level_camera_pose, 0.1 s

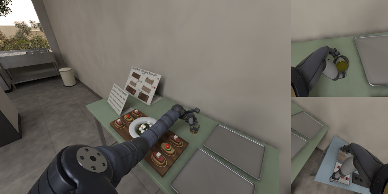R 514 307 -9, 0 100 0, 78 0 63, 96, tips 15 -12 123, 21 106 124, 4 106 125, -13 107 122, -28 104 102. L 334 571 573, 42 87 -25, -51 0 -86, 52, tips 15 -12 124, 23 -79 125, 6 -78 126, -10 -43 56, -22 -41 51. Base. Camera 620, 0 51 86, 100 0 0
R628577248500600500578500563096t500500500i500500500m500500500r500500500l500500500 L584643393542587475449500414052t500500500i500500500m500500500r500500500l500500500 B500500500

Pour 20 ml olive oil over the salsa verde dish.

L583643393542587475449500414054t500502500i500498500m500498500
